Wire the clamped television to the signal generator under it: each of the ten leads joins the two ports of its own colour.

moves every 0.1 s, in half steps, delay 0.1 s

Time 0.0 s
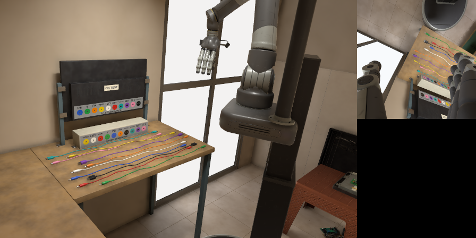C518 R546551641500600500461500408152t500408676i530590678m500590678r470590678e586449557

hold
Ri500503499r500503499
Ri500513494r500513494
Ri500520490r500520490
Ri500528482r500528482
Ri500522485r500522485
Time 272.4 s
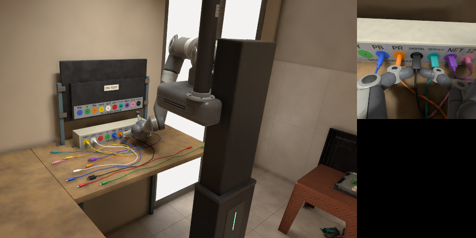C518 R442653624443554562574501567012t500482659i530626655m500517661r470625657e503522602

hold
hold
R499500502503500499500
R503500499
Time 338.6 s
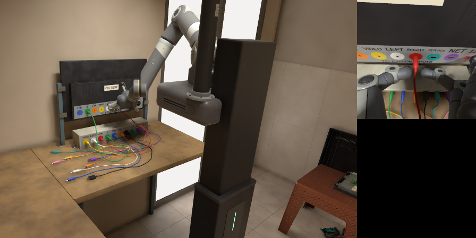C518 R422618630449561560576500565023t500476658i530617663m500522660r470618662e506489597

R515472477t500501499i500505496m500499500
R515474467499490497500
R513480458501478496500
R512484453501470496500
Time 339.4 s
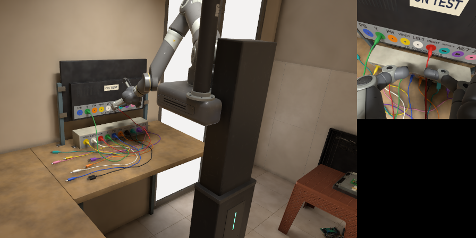C518 R427610612437564544556497583029t500473658i530625657m500525660r470625657e515477593

R505504427501464496500
R503506423499466497500
R501508422501466498500
R501512417502466497500
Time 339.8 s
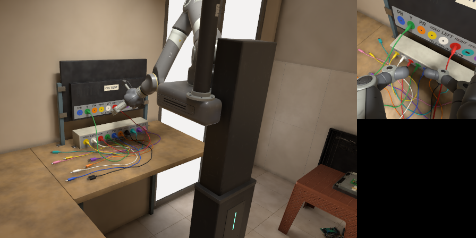C518 R428610593429566525528495596029t500473658i530625657m500525660r470625657e518477594

R501514417501466496500
R502516413501466496500
R502518413502466497500
R503524411502466497500e466514501
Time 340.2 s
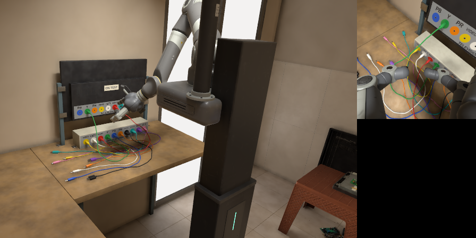C518 R428613576427568509506492600029t500473658i530625657m500525660r470625657e516478594

R503526411502466497500e460518500
R504530410503466495500e458524502
R504534410503466495500e454530501
R505540415504466498500e447536501
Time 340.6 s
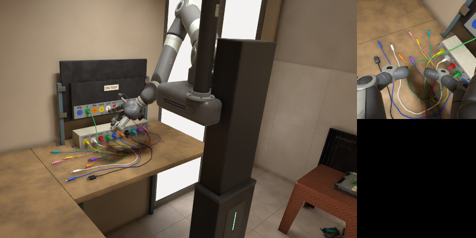C518 R429619556429570492479490597029t500473658i530625657m500525660r470625657e508482594

R504544417504466498500
R503552423504466498500
R502558427504466498500
R502562439505468496500
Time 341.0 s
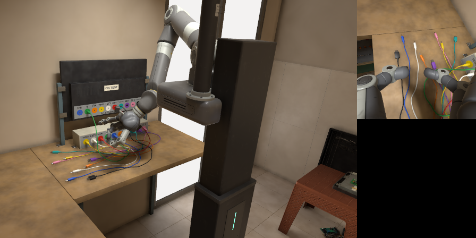C518 R430629537434571476454487588029t500473658i530625657m500525660r470625657e495492594

R500566450505470496500
R495564463503480499500
R495556478500492500500
R497534491
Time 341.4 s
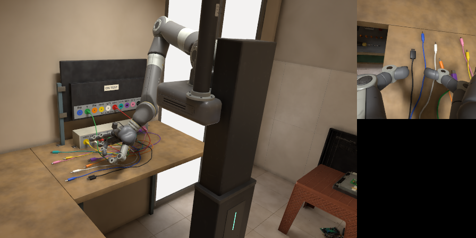C518 R430644525441573465437485576029t500473658i530625657m500525660r470625657e484505592

R498512496501500498500
hold
hold
hold
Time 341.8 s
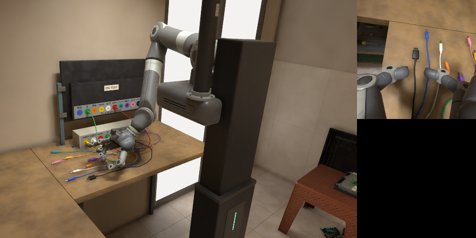C518 R429649523442574465436485575029t500473658i530625657m500525660r470625657e481510592

hold
R480516490e479518489
R462534478500498500500e461536479
R461538475e463538480
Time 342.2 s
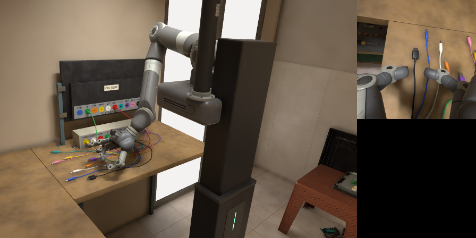C518 R427650523442574465436485575029t500473658i530625657m500525660r470625657e479511591

R468536479500498500500e470536483
R478530486e477532485
R485524490
hold
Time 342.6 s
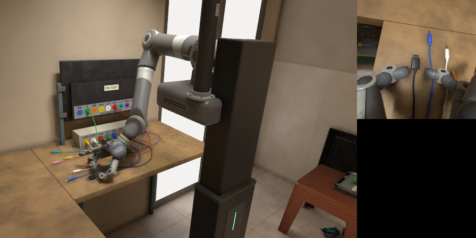C518 R420658518443573464434485574029t500473658i530625657m500525660r470625657e473520587

R498504499
hold
hold
R500504500500502500500t500504500m500496500
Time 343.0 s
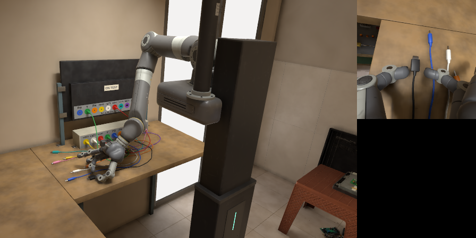C518 R419660517443574464435485574029t500473658i530625657m500525660r470625657e472521586

R500510500m500495500
R501508498t500504500m500495500
Rt500503501m500495500
Rm500495500
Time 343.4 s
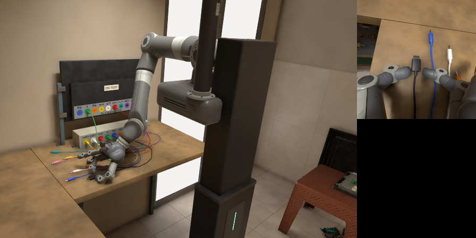C518 R420661517442573464435486575021t500477657i530625657m500520660r470625657e472522586

Rt500502501m500495500
Rt500503500m500495500
Rt500504500m500495500
Rt500499500m500499499
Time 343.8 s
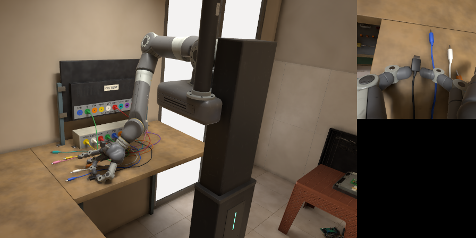C518 R420661517443574464435486575014t500478658i530625657m500516661r470625657e472522586

R498504503t500502499i500497502m500495497r500498501
R498498503t500503499i500496503m500494497r500497502
R499490502i500495504m500495498r500497502
R500482500t500504499i500496503r500496503
R500480500t500505498i500496504m500494498r500496504
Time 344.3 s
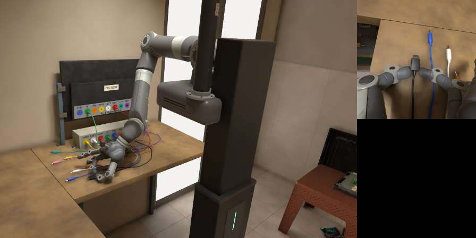C518 R419660517442574464435486575013t500478658i530621660m500514660r470622659e472521586

R499486502i500495504r500495504
R500496500t500505498i500494505m500492497r500494505
Rt500506497m500491495r500494504
Rt500507497i500494504m500490495r500493505
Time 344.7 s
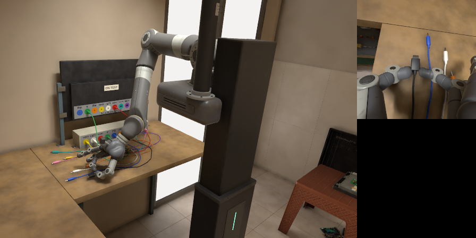C518 R419657517442574464435485575012t500479658i530616664m500514660r470616664e472519586

R500496500
R500480500t500508496i500496503m500488494r500494504
R500462500i500495503r500495503
R501444506500506500500t500509495i500495503m500487493r500495503
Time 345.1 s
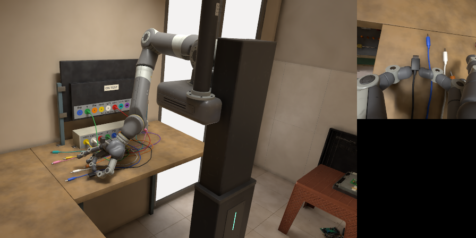C518 R419654517442574464435485575012t500479658i530610668m500514661r470609669e472514587

R507432512498512499500m500486492r500495503
R513426528497516498500t500510495i500496502r500495503e532428506
R521426545495520497500i500496502m500485492e547422512
R530434560497522498500t500511494i500497501m500484491r500499500
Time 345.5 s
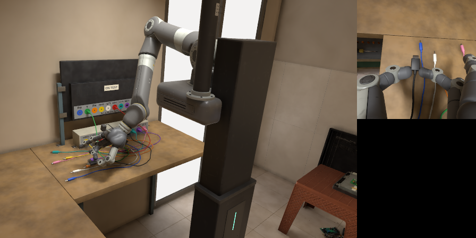C518 R421641521440574469442487580012t500479658i530605671m500514661r470604672e476503587

R535444571497522501500i500500499m500483490r500501499
R538456577496522499500i500502499r500503498
R539464583497522498500t500512493i500504498m500482489r500504498
R540472586498520499500m500481489
